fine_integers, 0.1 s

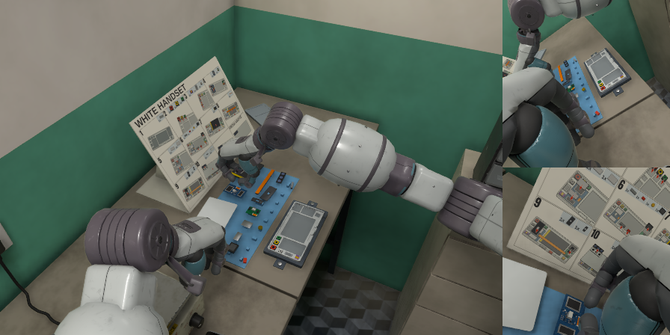R 775 -543 36, 0 0 -100, 99 -14 0, 0, tips 24 43 134, 27 73 136, 9 54 93. L 642 -190 153, 0 0 -100, -2 100 0, 30, tips 21 -33 153, 30 -83 155, 6 -83 154. Base. Camera 368 145 786, 35 -66 -66, -88 -47 0
77550,-54309,3575,-23722,-20547,1,32,2402,4297,13371,2705,7334,13568,853,5402,9264,64160,-18954,15338,352,-31403,27,3018,2103,-3262,15308,2969,-8315,15455,600,-8326,15401,0,0,0

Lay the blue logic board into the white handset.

77570,-54382,3355,-23762,-20573,-36,21,2410,4285,13367,2625,7385,13564,852,5433,9215,64142,-18994,15332,352,-31400,36,3014,2096,-3274,15262,2968,-8330,15423,602,-8346,15409,-4,0,1
